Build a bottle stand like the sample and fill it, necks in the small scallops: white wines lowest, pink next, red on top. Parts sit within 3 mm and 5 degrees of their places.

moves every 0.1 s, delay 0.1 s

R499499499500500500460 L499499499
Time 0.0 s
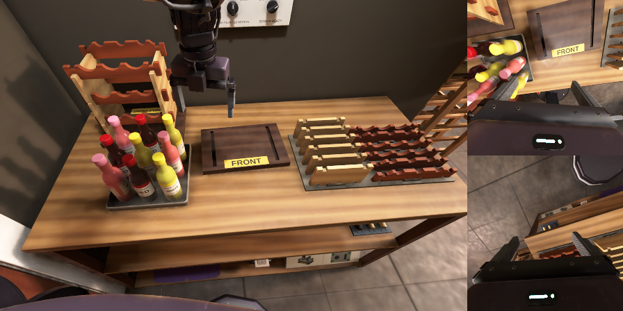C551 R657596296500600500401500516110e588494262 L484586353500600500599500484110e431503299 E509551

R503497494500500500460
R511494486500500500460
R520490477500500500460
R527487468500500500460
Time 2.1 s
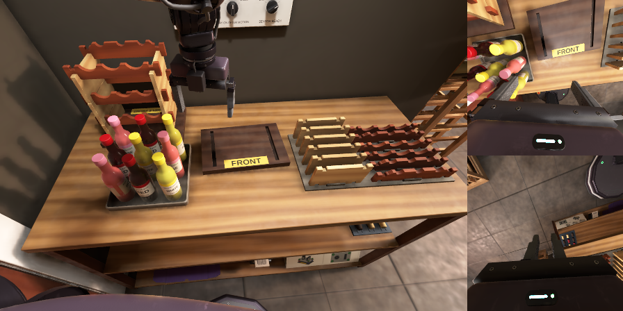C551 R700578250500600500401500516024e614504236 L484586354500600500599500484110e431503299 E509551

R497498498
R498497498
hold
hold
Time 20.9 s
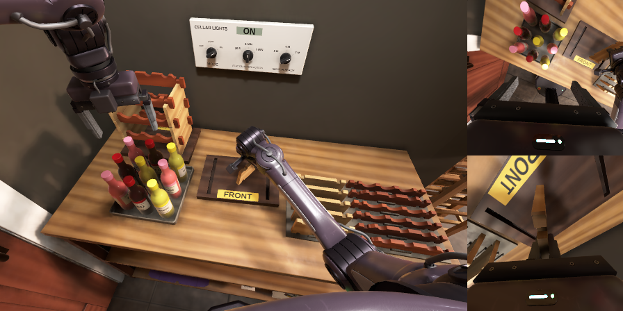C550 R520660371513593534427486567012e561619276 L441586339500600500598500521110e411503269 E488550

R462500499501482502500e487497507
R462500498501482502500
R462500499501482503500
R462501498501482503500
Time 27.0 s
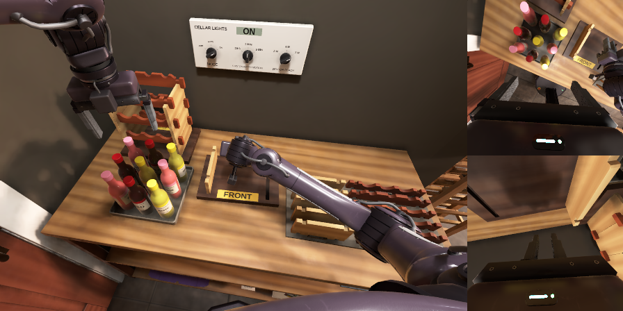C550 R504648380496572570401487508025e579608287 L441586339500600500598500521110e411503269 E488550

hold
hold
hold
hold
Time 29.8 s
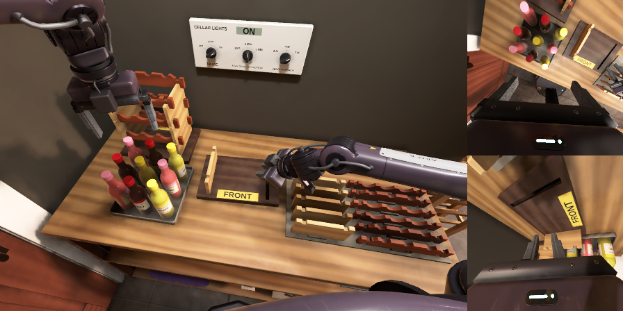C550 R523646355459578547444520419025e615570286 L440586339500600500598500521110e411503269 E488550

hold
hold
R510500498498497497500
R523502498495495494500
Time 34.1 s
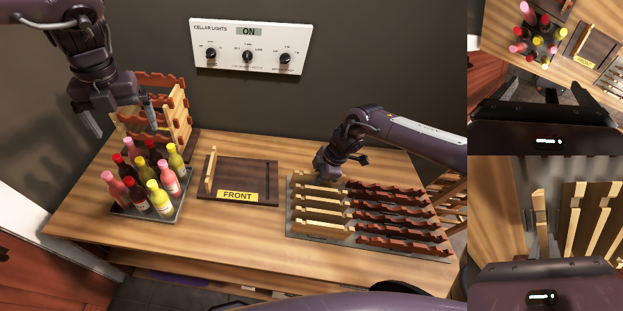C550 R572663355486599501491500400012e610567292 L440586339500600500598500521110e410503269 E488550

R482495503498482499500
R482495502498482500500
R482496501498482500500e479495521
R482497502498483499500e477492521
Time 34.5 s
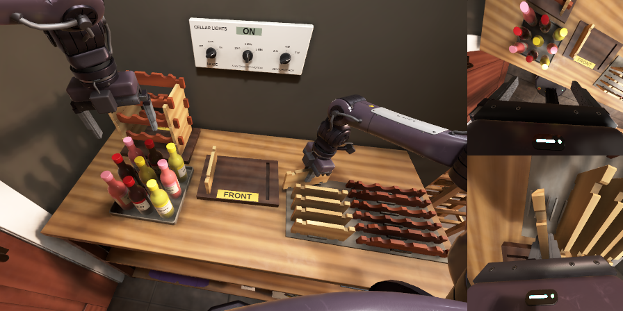C550 R564661357488599493522496402012e604568299 L440586338500600500598500521110e411503269 E488550

R483497503498483499500e476492520
R483498501498482499500e476492518
R483498501498482498500e473492518
R483499501498483498500e471492518
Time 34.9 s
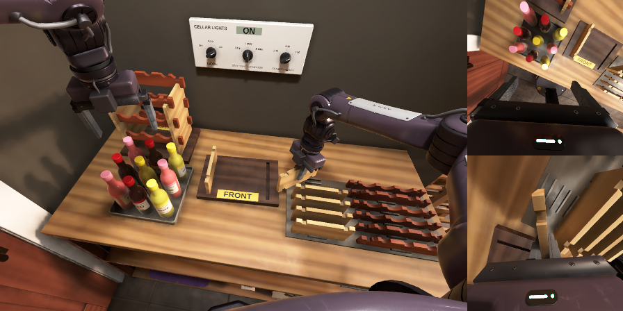C550 R556661358492599487547492412012e595564307 L440586338500600500598500521110e411503269 E488550

R484499501498483498500e470491517
R484499501499482498500e471492515
R483498502499482498500e470496513
R484499501498483498500e469499511
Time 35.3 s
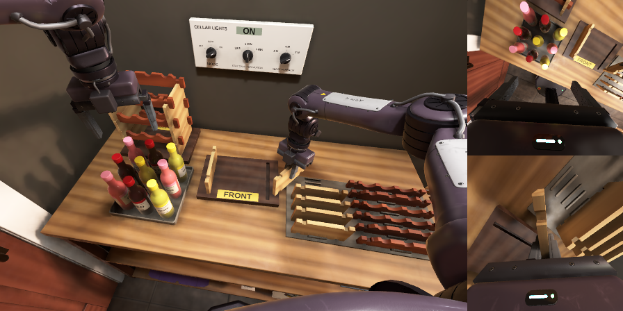C550 R550661359499598483569488428012e584559313 L441586338500600500598500521110e411503269 E488550

R484499501498483498500e469501509
R484499501499482498500e468498510
R484500501499482498500e466494509
R484500502499483497500
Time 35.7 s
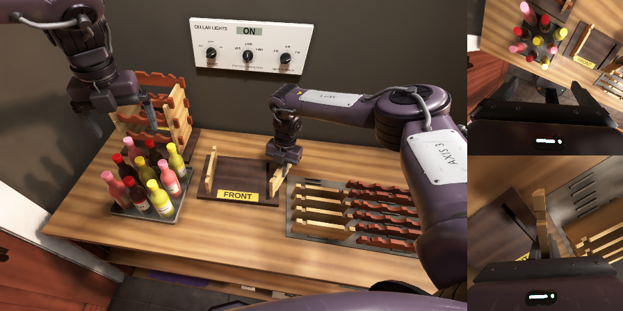C550 R543661360506598481583485447012e572558317 L441586338500600500598500521110e411503268 E488550

R484500502499483497500
R485500502499483497500
R486501502500483497500
R488502501500486498500
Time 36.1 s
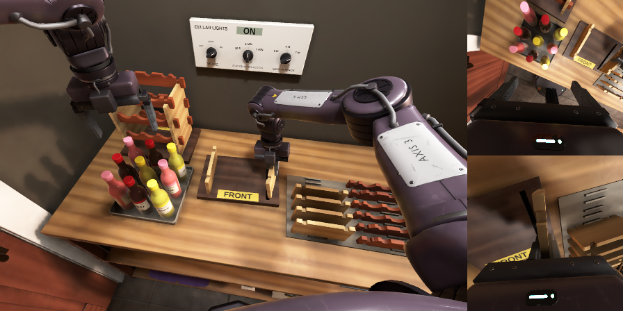C550 R536662362516597482594479474012e559557320 L441586338500600500598500521110e411503268 E488550

R492502500500490499500
R496501499
R499500498500499500500
hold
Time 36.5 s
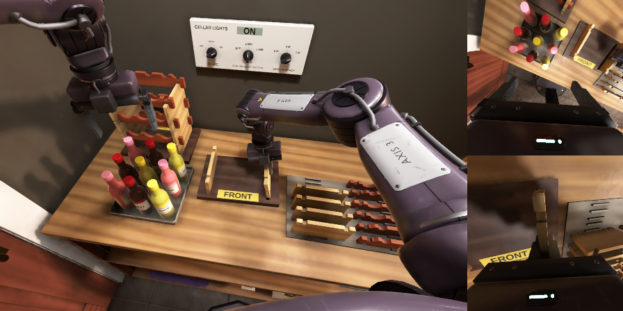C550 R532663363521597484597477489012e553558320 L441586338500600500598500521110e411503268 E488550

hold
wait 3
R502499497
hold
hold
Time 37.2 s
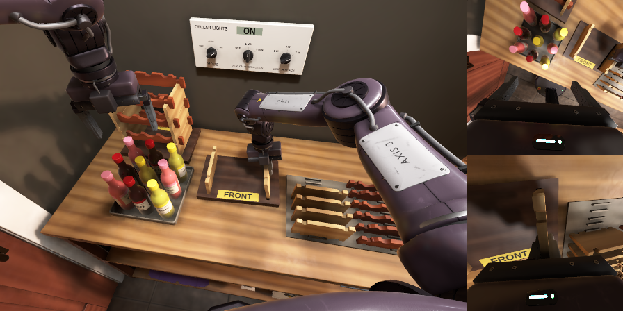C550 R532663363521597484597477489012e553558320 L441586338500600500598500521110e411503268 E488550

R501498498
hold
R500499498
R500503498
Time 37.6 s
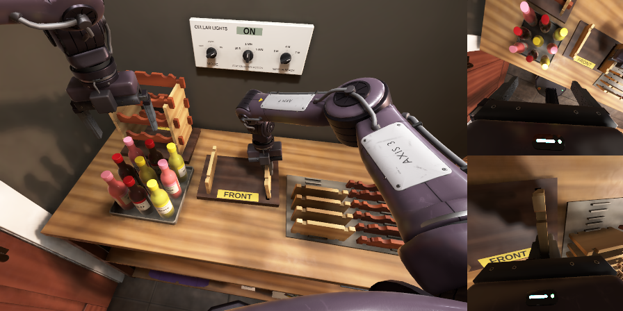C550 R532663363521597484597477489012e554558320 L441586338500600500598500521110e411503268 E488550

R500506498
R500506498
R500504499
R500502499500500500500
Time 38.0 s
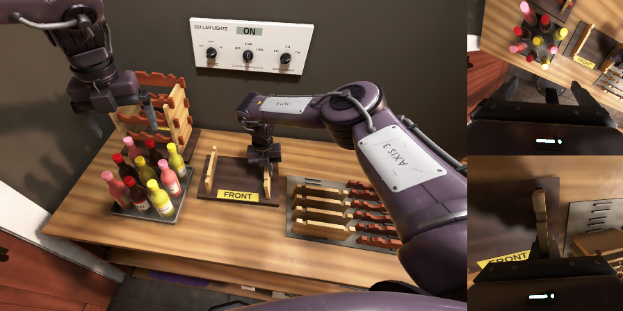C550 R532665363521597484597478489012e552560319 L441586338500600500598500521110e411503268 E488550

R499500498
R498499498
R498500498
R499501498500500501500
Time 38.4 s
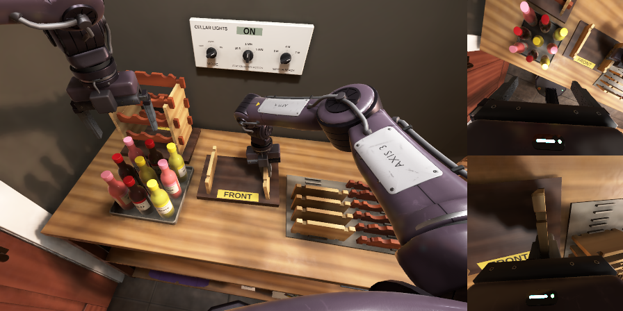C550 R531666363521597484597477489012e551561319 L441586338500600500598500521110e411503268 E488550

R500502498500500503500
R503503498501500509500
R505504497501500514500
R505505497501500515500
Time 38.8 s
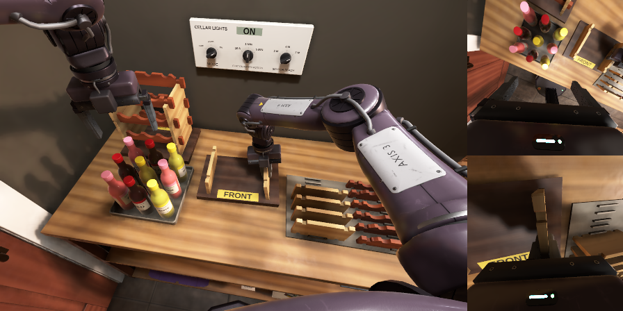C550 R532667363516598485598482489012e556560320 L441586338500600500598500521110e411503269 E488550

R504504498501500512500
R502501498501500506500
R501499498
R500499498500500500500
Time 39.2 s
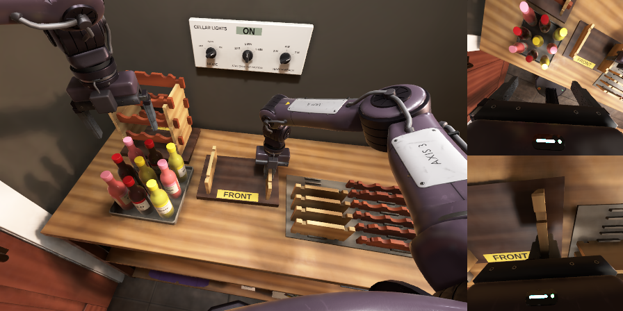C550 R533669363499599486599500489012e568560318 L440586338500600500598500521110e410503268 E488550

hold
R500499498500500500513
hold
hold
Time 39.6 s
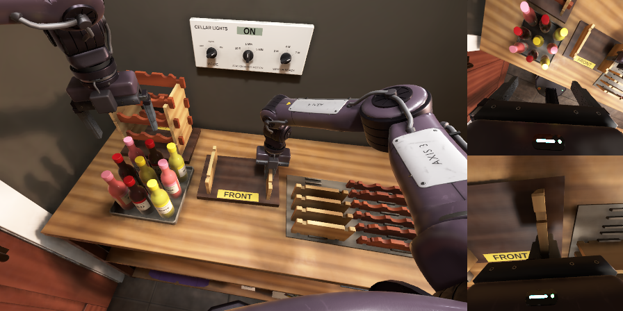C550 R533669363499599486599500489012e569560318 L441586338500600500598500521110e411503269 E488550

hold
hold
hold
R500497499
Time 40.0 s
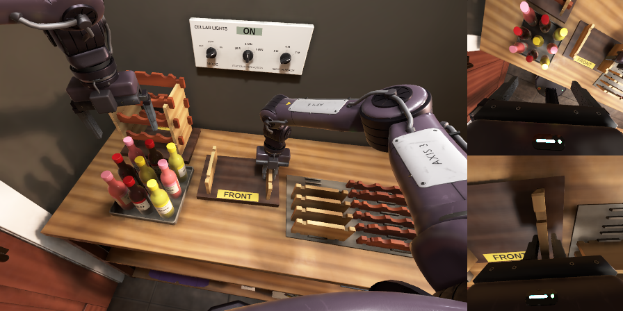C550 R533669363499599486599500489025e569560318 L441586338500600500598500521110e411503268 E488550

R500487499
R500475498
R501466498
R502464498500499500500
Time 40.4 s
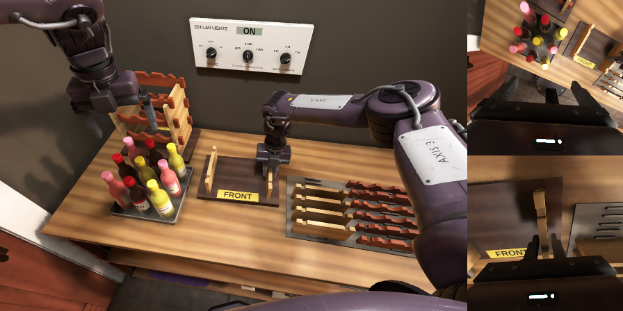C550 R533663363499599486599500489025e571557318 L441586338500600500598500521110e411503268 E488550

R508473498501496501500
R517485497501492501500
R529495496502488501500
R537499497503484502500
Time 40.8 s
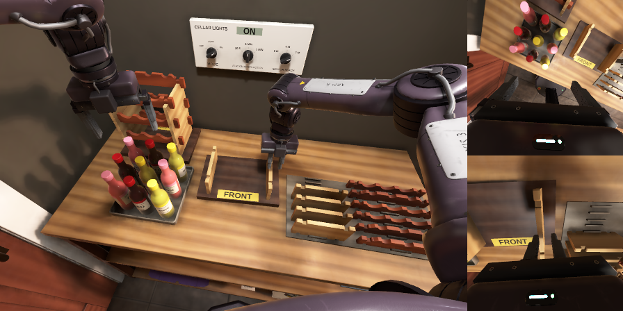C550 R537652362499599487600501495025e578550316 L441586338500600500598500521110e411503269 E488550

R541501496503482503500e524492489
R541502495503482503500e526497487
R541504495503483502500e527505486
R541504495503483502500
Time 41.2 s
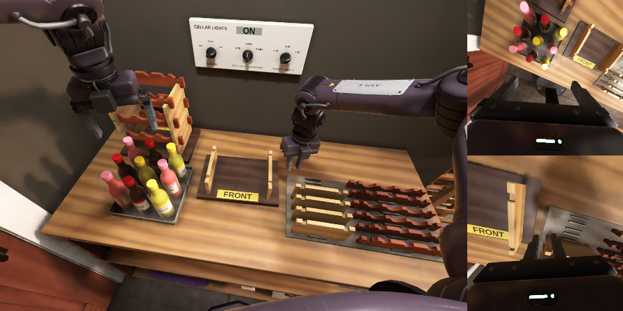C550 R554652361497600492598504521025e590546311 L441585338500600500598500521110e411503268 E488550

R540504496503482502500e523504486
R541505496503482502500e521505486
R541505496504482503500e519506483
R540504496504482503500e519506484
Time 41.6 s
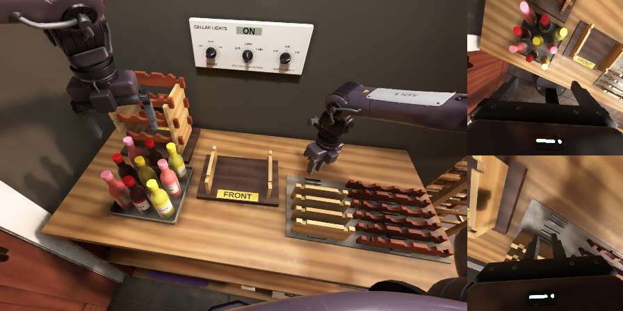C550 R572655360496600495588506547025e602549303 L440586339500600500598500521110e411503269 E488550

R540504495503482502500e515506487
R540504496503482502500
R540505495504482502500
R539504496504482502500e510507490
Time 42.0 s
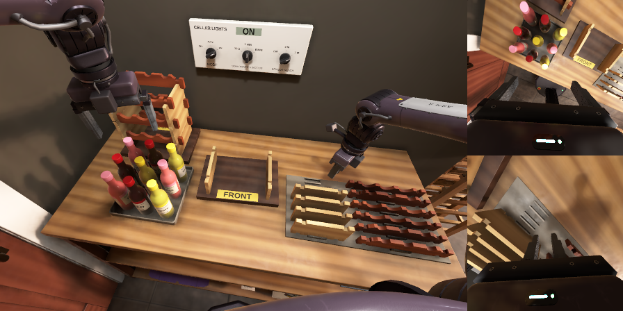C550 R588657359493600498574506567025e610551295 L440586339500600500598500521110e410504269 E488550

R540504495503482502500
R540504495503482502500
R539504495504482503500
R539504495504482503500
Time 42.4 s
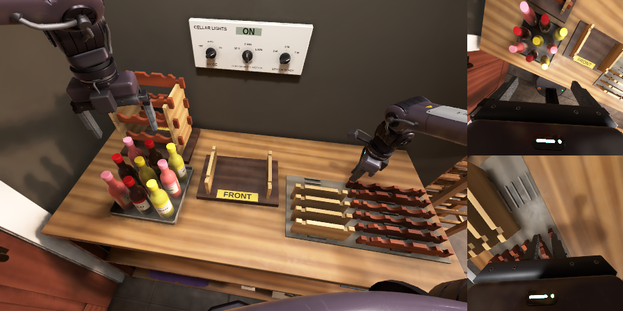C550 R608660357489599501550505586025e614553290 L440586339500600500598500521110e410504269 E488550

R540504495503482502500
R538504496503483502500
R529503497503486501500
R520501497502490501500
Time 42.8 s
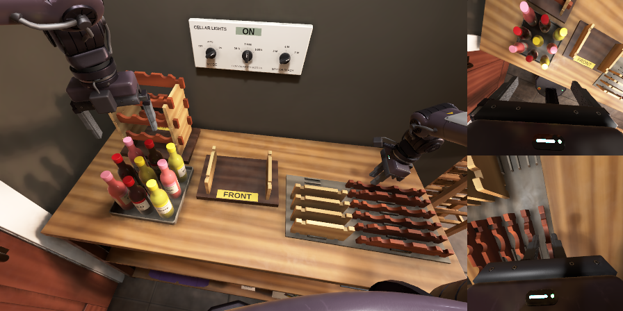C550 R626662356484599502525502597025e613555291 L440586339500600500598500521110e410504269 E488550

R510499497
hold
hold
hold
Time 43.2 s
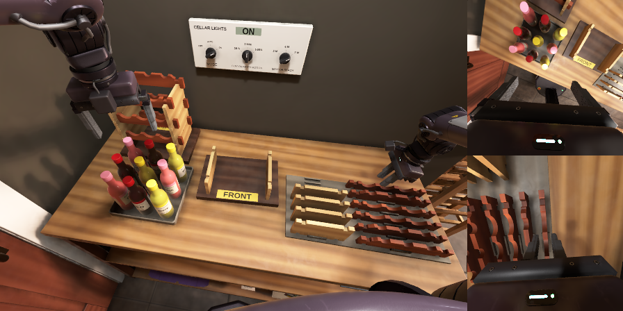C550 R632663355483598503516500599025e612556292 L440586339500600500598500521110e410504269 E488550

hold
R499499499
R499501499
R498511498
R498522498501500499500
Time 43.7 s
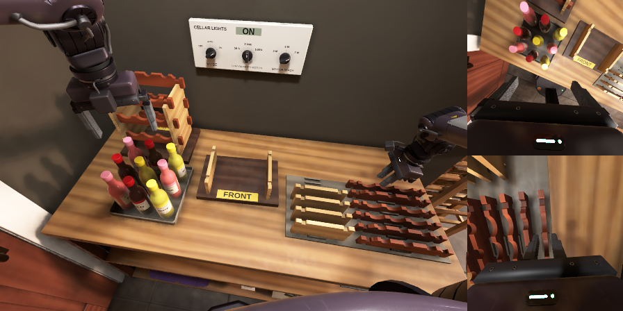C550 R632664355483598503517500599025e612557293 L440586339500600500598500521110e410504269 E488550

R499525498
R499522498
R499512498500500500500
R499503498
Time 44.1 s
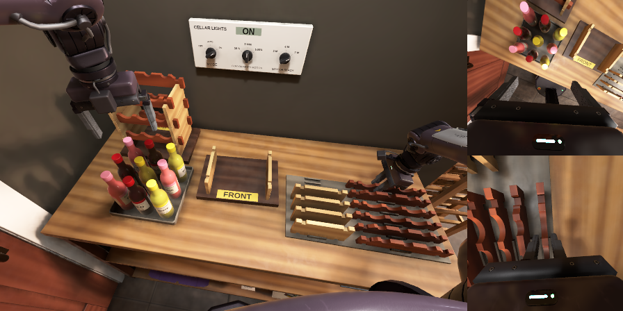C550 R632675355483599503517500599025e609563295 L440586339500600500598500521110e410504269 E488550

hold
R499498499500500500475
hold
hold
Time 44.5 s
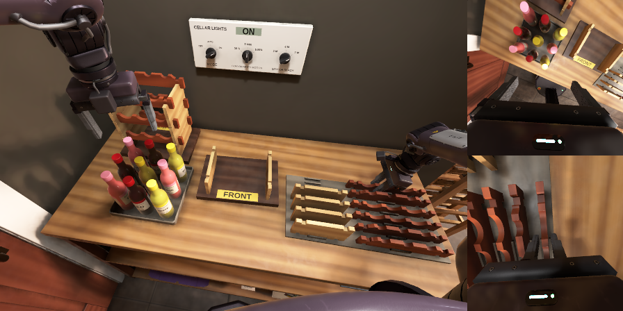C550 R632675355483598503517500599025e608564296 L440586339500600500598500521110e410504269 E488550

hold
hold
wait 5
R497498498
hold
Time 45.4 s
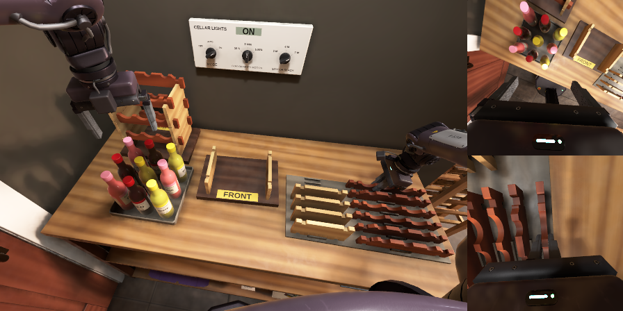C550 R632675355483598503516500599012e608564296 L440586339500600500598500521110e410504269 E488550

hold
hold
R499488498
R497479499
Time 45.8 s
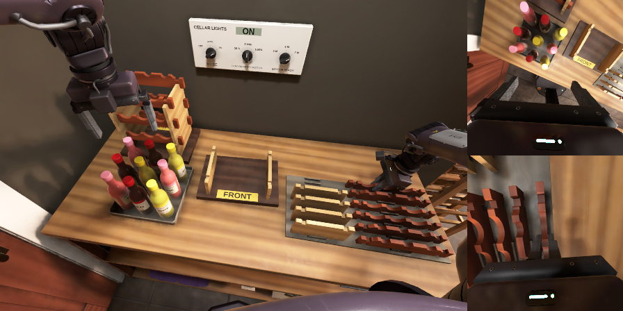C550 R631675355483598503517500599012e608564295 L440586339500600500598500521110e410504269 E488550

R490476500
R480478502
R467479505
R456481507500499500500
